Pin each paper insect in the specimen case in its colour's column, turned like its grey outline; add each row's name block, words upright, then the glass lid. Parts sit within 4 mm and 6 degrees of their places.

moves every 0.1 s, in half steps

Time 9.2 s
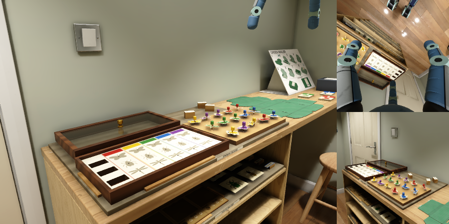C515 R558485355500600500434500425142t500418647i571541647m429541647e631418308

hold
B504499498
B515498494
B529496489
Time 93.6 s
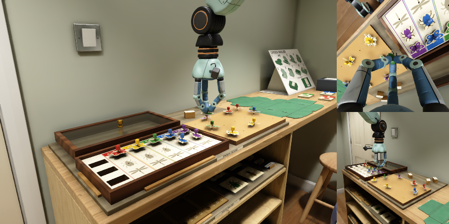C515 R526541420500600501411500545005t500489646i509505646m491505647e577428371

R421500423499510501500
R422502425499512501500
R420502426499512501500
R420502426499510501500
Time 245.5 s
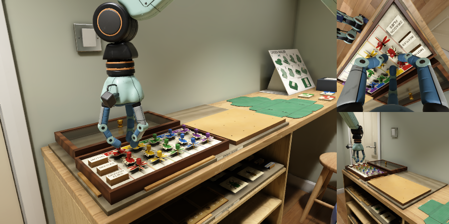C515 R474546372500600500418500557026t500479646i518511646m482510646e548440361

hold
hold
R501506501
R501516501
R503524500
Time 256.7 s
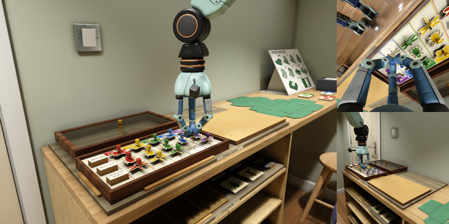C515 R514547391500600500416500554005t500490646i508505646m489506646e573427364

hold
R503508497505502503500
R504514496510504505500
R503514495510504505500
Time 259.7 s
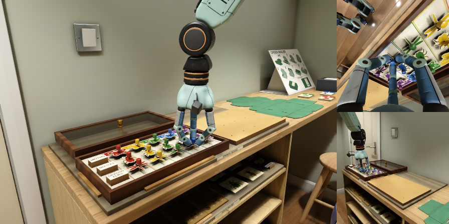C515 R514554391496600506417494556017t500484646i514508646m486508646e571428364

R500482500t500494500i506504500m494503500
R496468501t500491500i508505500m492504500
R490458501503496500500t500493500
R480460499510480499500
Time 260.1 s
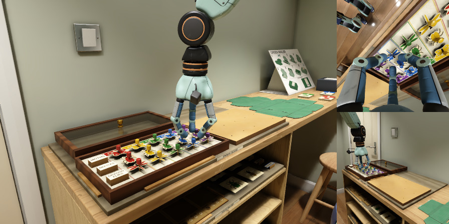C515 R513548391496600507416493554031t500476646i520512646m480512646e574426362

R470466500516464499500
R462472499521452500500
R459480499525446501500
R458484498527444506500
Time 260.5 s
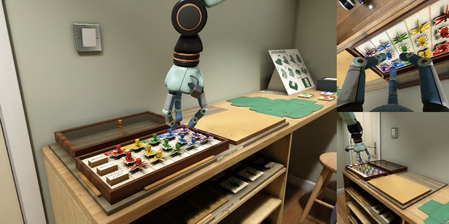C515 R506542391493598518405488528034t500475646i522513646m478512646e575425360

R459486499525446507500
R465488499521452508500
R470490500515462508500
R480494499511476506500
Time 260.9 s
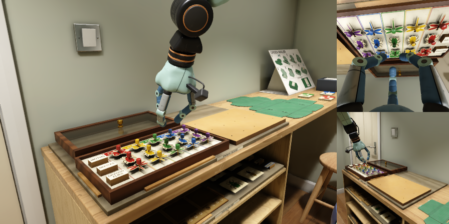C515 R497538391477593530403481484034t500475646i522513646m478512646e576424358

R492496500505488503500
R497498500501494501500
hold
hold
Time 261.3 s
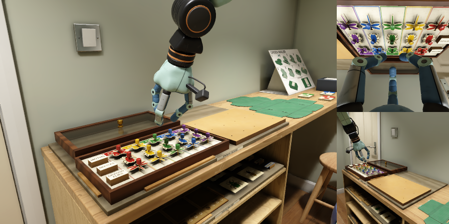C515 R495538391474592531405480478034t500475646i522513646m478512646e577424358

R504504504497508497500t500504500i496498500m504498500
R507506507493518495500t500504499i495497499m505498499
R509508510489524494500t500503500i497498500m503498500
R512510513488528492500t500504499i495497498m505497498
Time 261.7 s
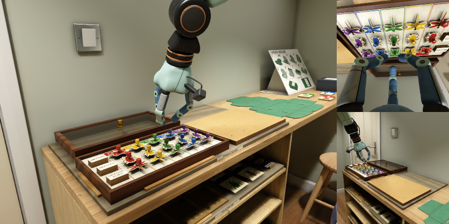C515 R497539392480594529402482490026t500479646i518511646m482511646e575425359

R514512512486530491500t500499500i501500500m499500500
R512512513485530492500t500504499i495497498m505497498
R513512515485532495500t500499501i502501501m498501501
R513512515485532495500t500499501
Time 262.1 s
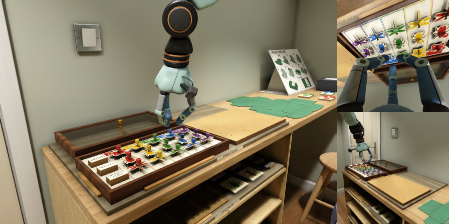C515 R500542395491597521402488514020t500481646i515509645m484509645e571427361

R515510514485532495500
R515512514485530495500m499501501
R513512515483530496500
R513512515485532498500
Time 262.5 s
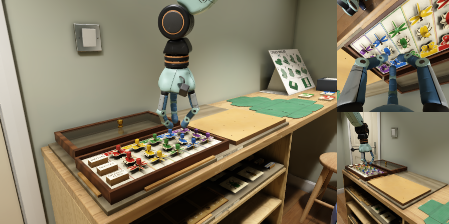C515 R503544397498599512407494535026t500479647i518510646m482510646e568429365

R515512514486530499500
R512510511487526501500
R508506509492518500500
R505502506494508500500
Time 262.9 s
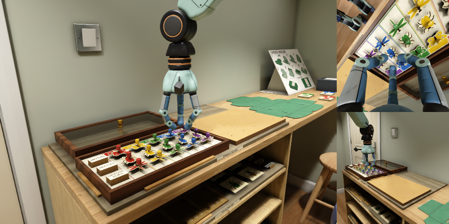C515 R506546400500600501417499556026t500479647i518510646m482511647e567430368

hold
hold
hold
R500510500
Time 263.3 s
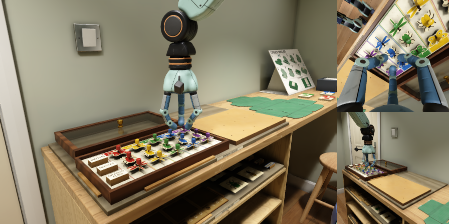C515 R506546400500600500417500556026t500479647i518510646m482511647e567431368

R501518499
R501524499
R500524500
R500522500500502500500
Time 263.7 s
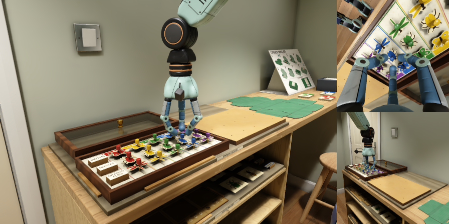C515 R507551400500600500417500556026t500479647i518510646m482511647e565432370

R500518500
R500510500
hold
hold
Rt500505500i497498500m504497500
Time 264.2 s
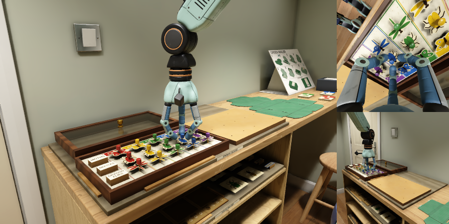C515 R507554400500600500418500557026t500479647i518510646m482511647e564433370

hold
Rt500505500i496498500m504497500
Rt500505500i496498500m505498500
Rt500505500i496498500m505498500
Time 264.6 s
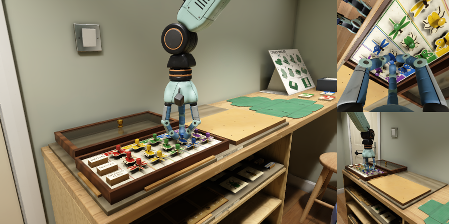C515 R507554400500600500418500557017t500485647i515509646m486508647e564433370

Rt500505500i496498500m505498500
Rt500505500i496498500m505497500
Rt500503500i498499500m501499500
Rt500505497i493496496m507495495
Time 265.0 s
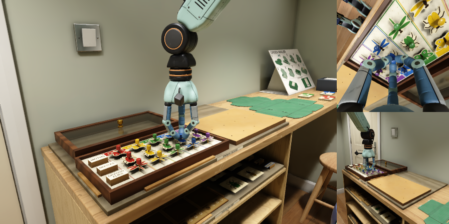C515 R507553400500600500418500557008t500490647i512507647m490506648e564433370

Rt500510493i486492491m514491490
Rt500514491i481489487m519489486
Ri483490488m518490488
Ri483490489
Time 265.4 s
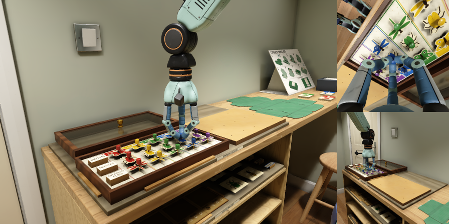C515 R507554400500600500418500557005t500491646i510506646m491505646e564433370

hold
hold
R500498500
R500496500
R500494500
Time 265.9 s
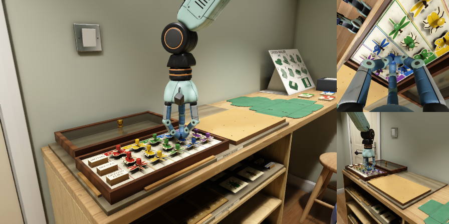C515 R507553400500600500418500557005t500491646i510506646m491505646e564433370

R500494500
R500494500
hold
hold
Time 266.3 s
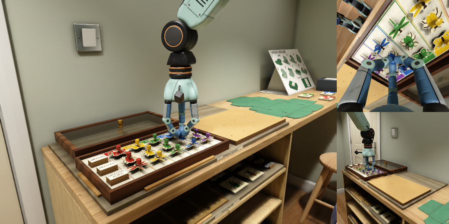C515 R507552400500600500418500557005t500491646i510506646m491505646e565432370

Ri483489489m518492489
hold
hold
R501500501500496500500
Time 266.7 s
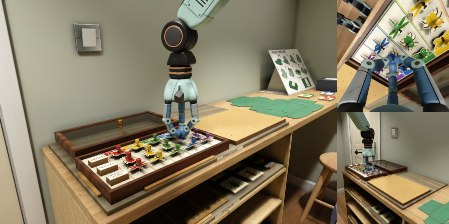C515 R507552400500600500418500557005t500491646i511506646m491505646e565432370

R503500500500492503500
R501500499500490503500
R500500500500490503500
R500500500500490503500
